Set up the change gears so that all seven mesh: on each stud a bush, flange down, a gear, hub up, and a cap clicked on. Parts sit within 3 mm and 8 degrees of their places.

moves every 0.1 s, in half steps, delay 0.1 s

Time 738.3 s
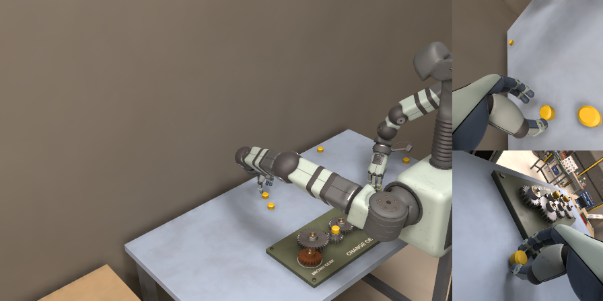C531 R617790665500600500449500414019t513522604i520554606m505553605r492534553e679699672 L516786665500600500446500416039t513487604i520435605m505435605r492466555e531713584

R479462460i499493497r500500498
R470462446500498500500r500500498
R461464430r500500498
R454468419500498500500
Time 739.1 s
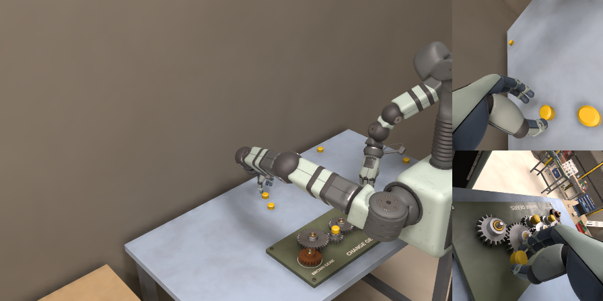C531 R602777639500600500451500413018t513522604i520553605m504552605r492535548e672692670 L516786664500600500446500416039t513487604i520435605m505435605r492466555e531713584

R468492442t500515495r500501499
R478498453499498501500
R485504468
R490508481
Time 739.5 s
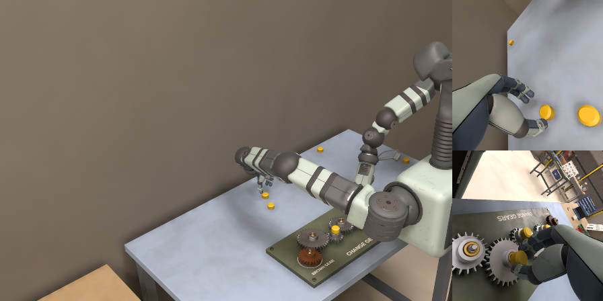C531 R596776628500600500452500412018t512523604i520553605m504552605r492536547e663690669 L516786664500600500446500416039t513487604i520435605m505435605r492466555e531713584

R497506492
hold
R501500499
hold
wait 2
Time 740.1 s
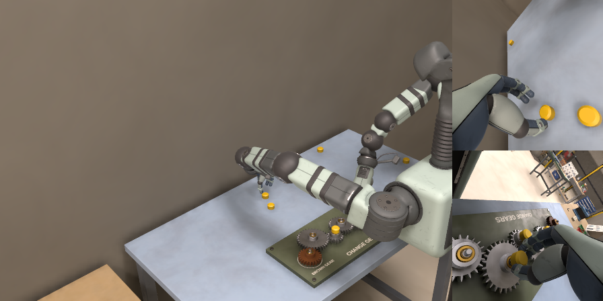C531 R595777626500600500452500412018t512523604i520553605m504552605r492536547e660691669 L516786664500600500446500416039t513487604i520435605m505435605r492466555e531713584

hold
R503500500
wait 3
R500502497
R500504497
R500508497
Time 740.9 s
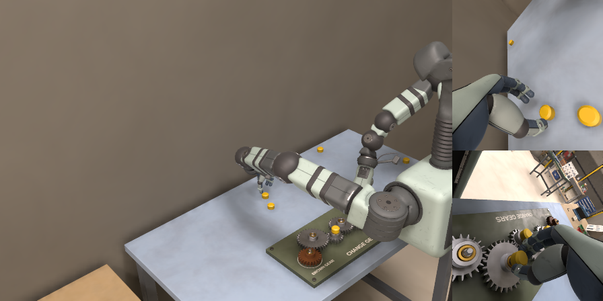C531 R595777626500600500452500412018t512523604i520553605m504552605r492536547e660691669 L516786664500600500446500416039t513487604i520435605m505435605r492466555e531713584

R500510497
R500508497
hold
hold
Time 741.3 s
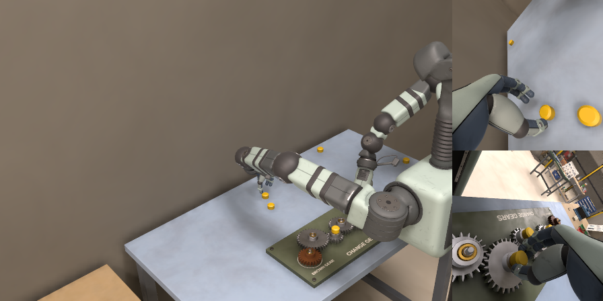C531 R595779626500600500452500412018t512523604i520553605m504552605r492536547e659692670 L516786664500600500446500416039t513487604i520435605m505435605r492466555e531713584

hold
R501508499t502521493i498490497m500489495
R501516499t502522493
R501516499t502523492i498488497m500487495r499501499
R503514500t503526490i498487496m500487494
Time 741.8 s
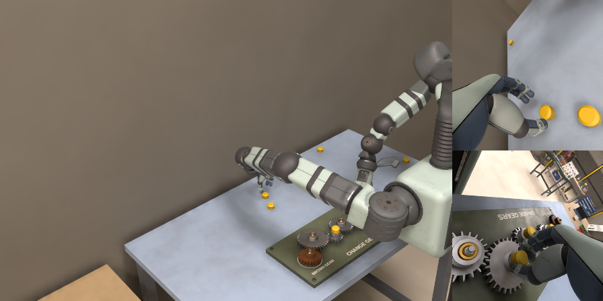C531 R595781626500600500452499412017t512523604i520553605m504551605r492536547e659693670 L516786664500600500446500416039t513487604i520435605m505435605r492466555e531713584

R503514500t503530487i497486495m500486493
Rt503532486i497486495m500485493
R503506500i497486494
R503502500
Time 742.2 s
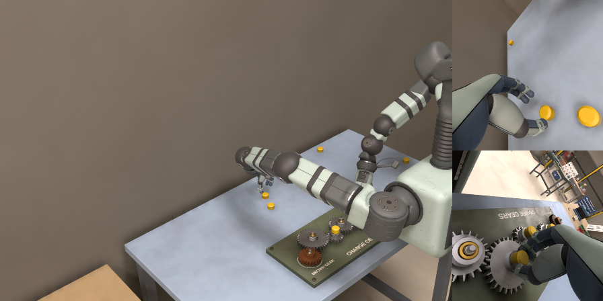C531 R595781626499600500452499412016t512523604i520552605m504551605r491537546e658693670 L516786664500600500446500416039t513487604i520435605m505435605r492466555e531713584

R504500498i497485494
hold
hold
R503498497
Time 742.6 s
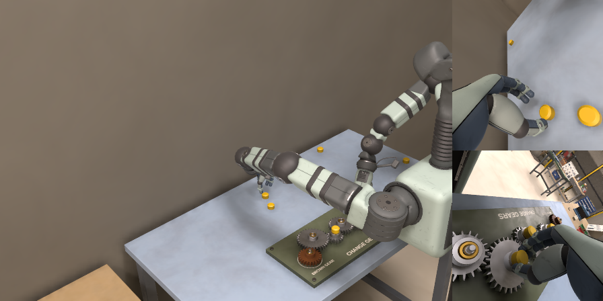C531 R595781626499600500452499412016t512524604i519553605m505551605r491537546e659693670 L516786664500600500446500416039t513487604i520435605m505435605r492466555e531713584

R503496497
hold
R503496497
hold
hold
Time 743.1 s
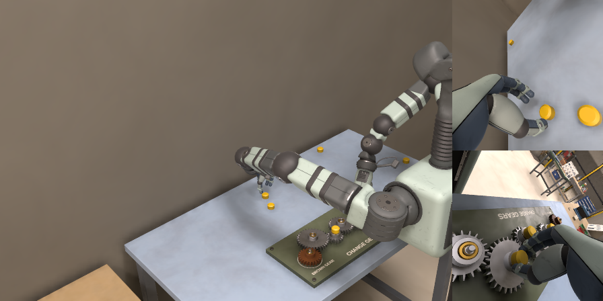C531 R595781626500600500452500412016t512524604i519553605m505551606r491537546e659693670 L516786664500600500446500416039t513487604i520435605m505435605r492466555e531712584

Rt501517495i499491497m500492496 L501516496t500497500i500503500m500504500
R503498497t501500500i500499500m500499500 L501532496t500495500i500505500m500505500
Rt500499500i500501500m500501500 L504536496i500505500m500505500
R503496500 L503526497t500496500i500505500m500505500
